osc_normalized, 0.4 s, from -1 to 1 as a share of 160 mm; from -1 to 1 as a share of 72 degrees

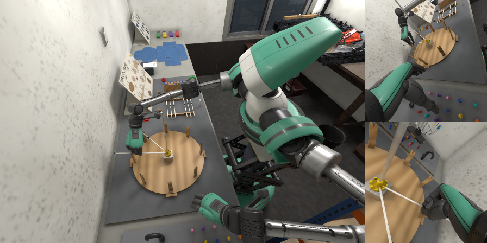R 651 18 107, 12 3 -99, 5 100 3, 0, tips 15 38 125, 16 56 126, 7 45 63, -10 42 56, -22 42 51. L 379 349 177, 0 1 -100, -57 82 1, 96, tips 15 12 123, 21 -106 124, 4 -106 125, -12 -107 122, -28 -104 102. Base. Camera 494 516 826, -8 -68 -73, -99 14 -2

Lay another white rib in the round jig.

[0.001, -0.001, -0.009, 0.000, 0.000, 0.000, 0.98, -0.011, -0.076, 0.017, -0.010, 0.081, 0.020, 0.000, 0.000, 0.000, 0.001, -0.003, -0.002, 0.000, 0.000, 0.000, 0.000, 0.000, 0.000, 0.000, 0.000, 0.000, -1.00, 0.000, 0.000, 0.000, 0.000, 0.000, 0.000, 0.000, 0.000, 0.000, 0.000, 0.000, 0.000, 0.000, 0.000, 0.000, 0.000, 0.000, 0.000]
